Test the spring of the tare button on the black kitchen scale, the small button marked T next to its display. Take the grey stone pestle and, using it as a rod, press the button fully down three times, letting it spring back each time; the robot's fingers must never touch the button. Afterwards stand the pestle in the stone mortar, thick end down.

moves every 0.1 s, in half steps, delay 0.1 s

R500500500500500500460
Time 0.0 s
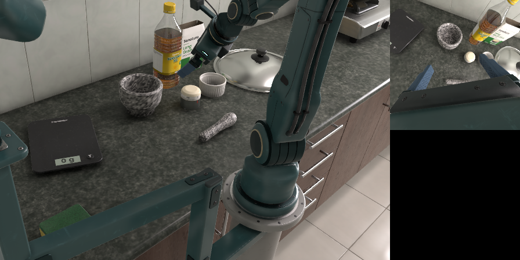C536 R508620489458575551539464585110

R503512497499494492460
R508530493498486479460
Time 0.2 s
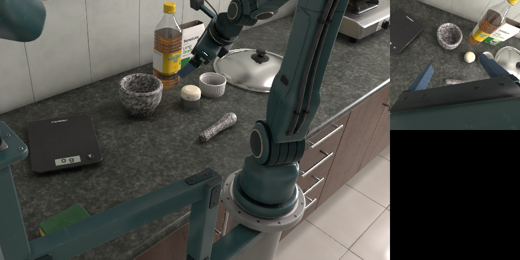C536 R508620489458575551539464585110

R512542491499480470500
R515544490498478468479
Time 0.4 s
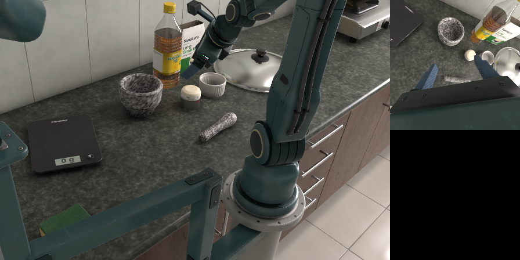C536 R509625488463580548528461588070

R515544490497478467500
R514544492497478467500
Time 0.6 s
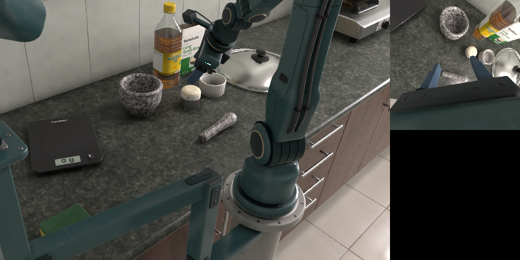C536 R510629487467583545519459589070

R514546492497478467500
R517544493497478467500
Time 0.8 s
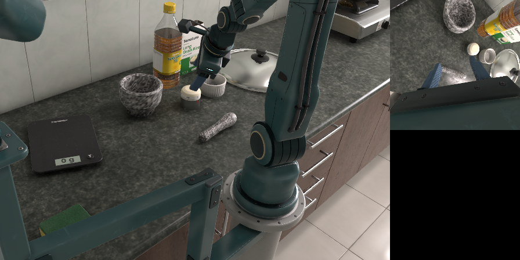C536 R512633486474587542506458591066

R517544493497478467500
R516542496498478468500
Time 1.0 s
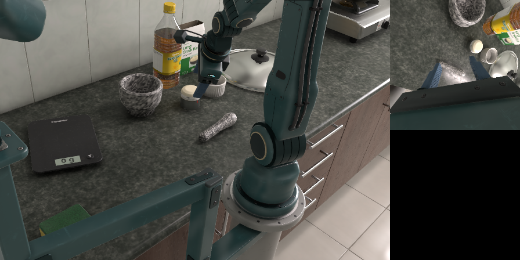C536 R513638486481590540494459591066

R516544496498478468500
R517544495497476467500
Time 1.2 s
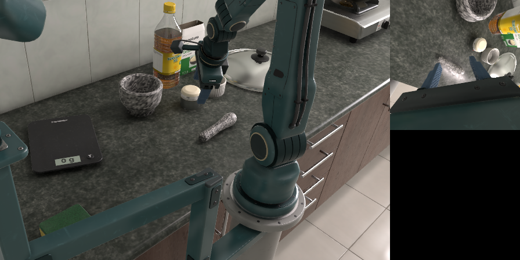C536 R515644485490592538479461590066

R518542497497478467500
R517542500497478467500
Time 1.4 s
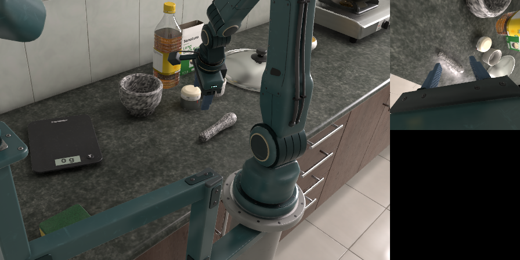C536 R517647485496593537470464588066

R518542501497478467500
R519540503498478468500
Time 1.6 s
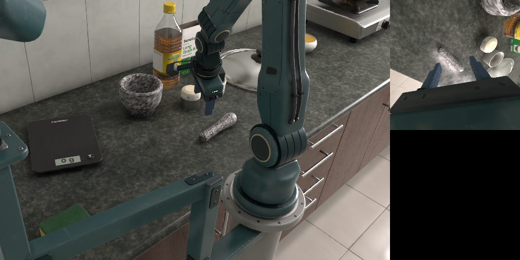C536 R519651485504593536459469586066

R519540503498478468500
R517540506498478468500
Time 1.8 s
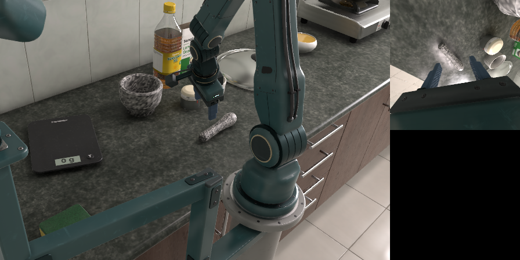C536 R521656485512592536449474582066

R518538508497478467500
R519538510497478467500
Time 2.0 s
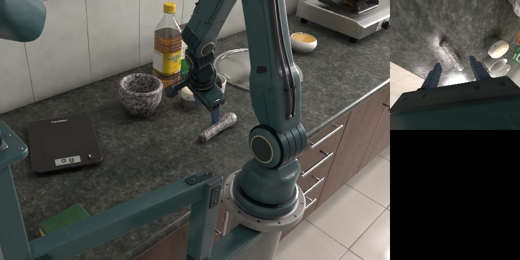C536 R523660486520591537440481578066

R520536512498478468500
R520536513497478467500
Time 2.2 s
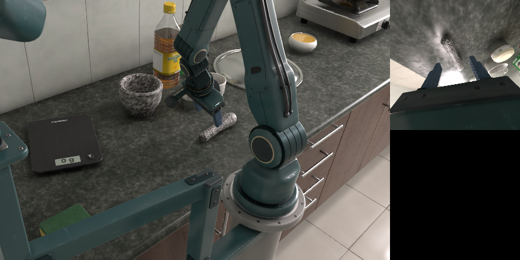C536 R525665487529588538431492572066

R515526511499482475500
R507512506
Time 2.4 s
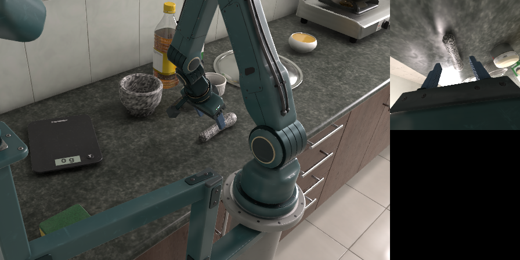C536 R527668489535585540425499567066

hold
hold
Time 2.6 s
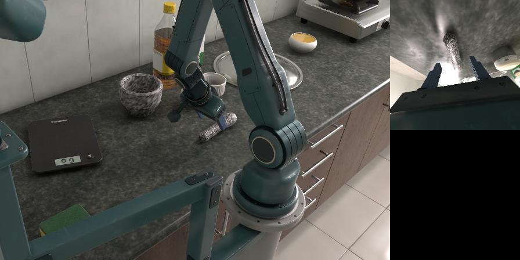C536 R527668489536584541425500566066

hold
R512528513
R522552523
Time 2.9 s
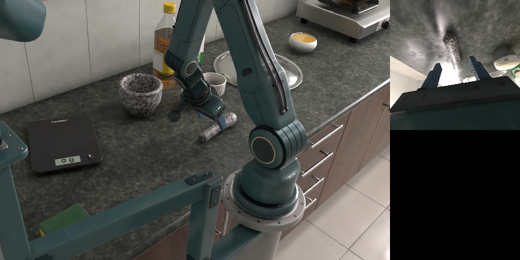C536 R527668489536584541425500566066

R523556525
R516540519
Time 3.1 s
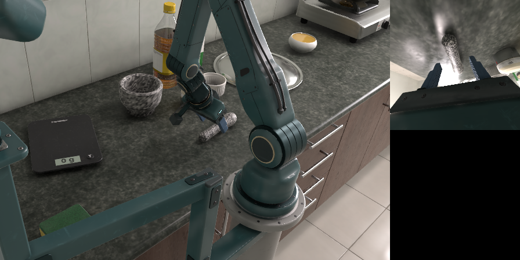C536 R530675492536584540425500566066

R508522510
hold
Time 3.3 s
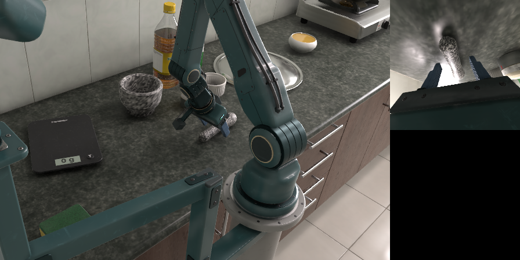C536 R531678494536584540425500566066

hold
R500498500
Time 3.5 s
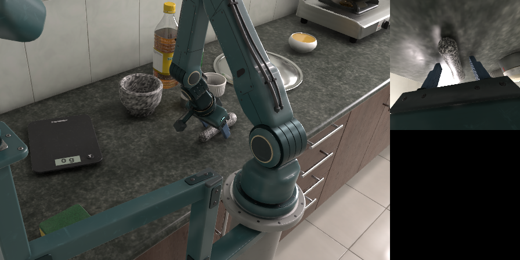C536 R531679494536584541425500566066

hold
R500500500500500500460
R500500500500500500460
R500500500500500500460
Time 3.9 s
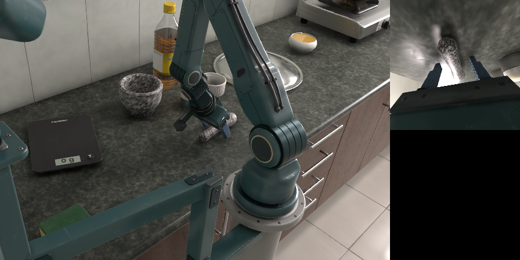C536 R531679494536584541425500566066

hold
R500500500500500500460
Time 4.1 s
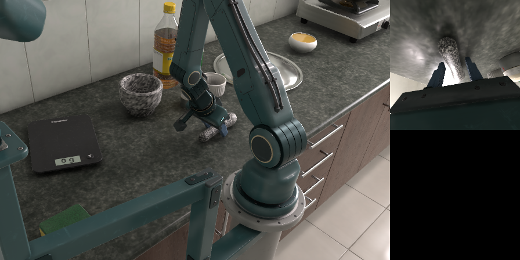C536 R531679494536584541425500566027

R500500500500500500473
hold
hold
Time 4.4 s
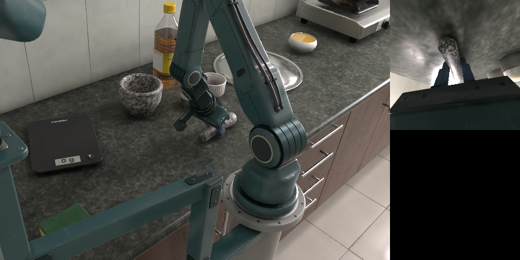C536 R531679494536584541425500566027

hold
hold
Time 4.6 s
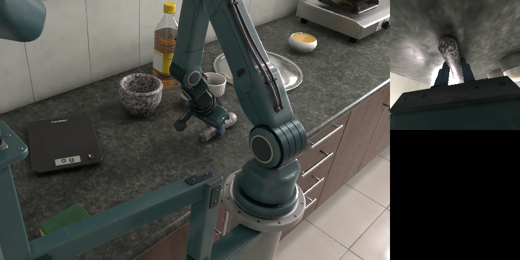C536 R531679494536584541425500566027

R497478497499502503500
R489440494496502506500
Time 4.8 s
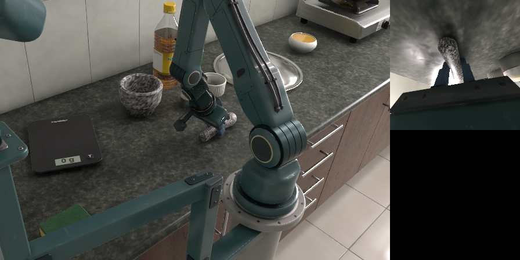C536 R531679494536584541425500566027

R466420486493504514500
R434428470487506520500
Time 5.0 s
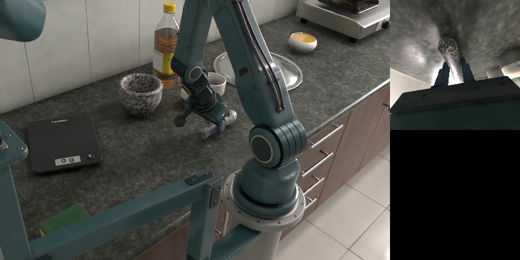C536 R530674493534585539425500567027

R409448457483508526500
R401464451480508532500
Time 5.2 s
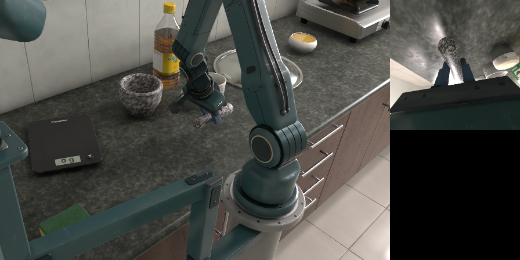C536 R522664489527591533427497569027

R398474450479510534500
R404476454478510532500
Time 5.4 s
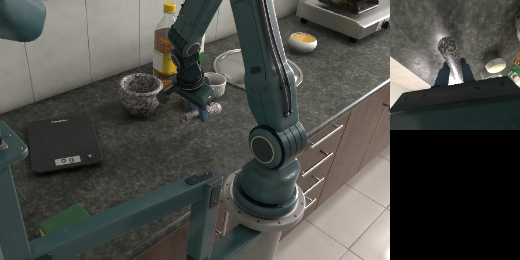C536 R514662485520594527429495571027

R407476455478510532500
R412476458479510534500
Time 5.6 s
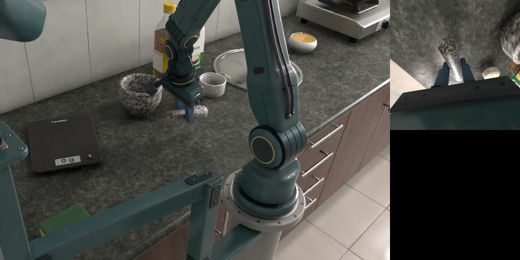C536 R502659479507598517434492574027

R413478461479510534500
R419478464479510534500
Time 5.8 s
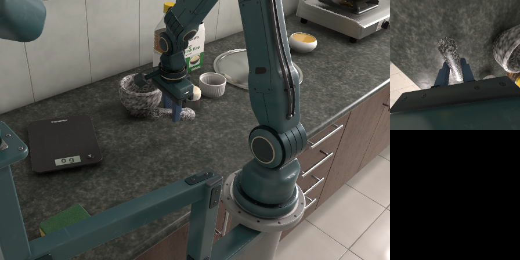C536 R496657475499599512436490577027

R421478465479510534500
R424480466479510534500
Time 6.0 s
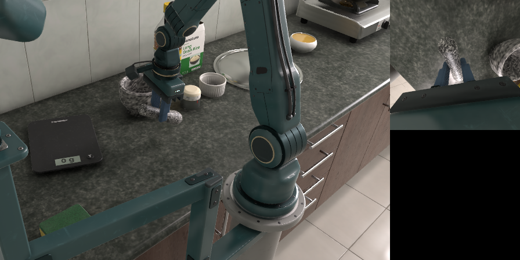C536 R487655471488599504440489579027

R427482469478510532500
R432482469478510532500
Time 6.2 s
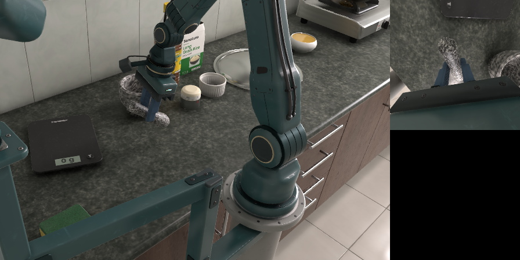C536 R478652467473596496445489583027

R432482471479510534500
R435484472479510534500
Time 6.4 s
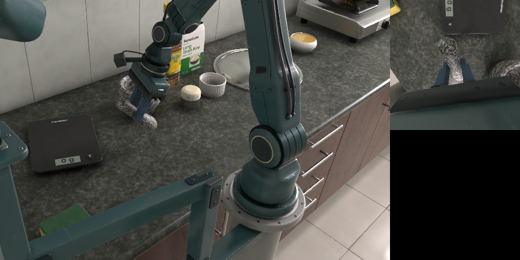C536 R473651464465593491448489585027

R437486471477510535500
R439486473477510535500
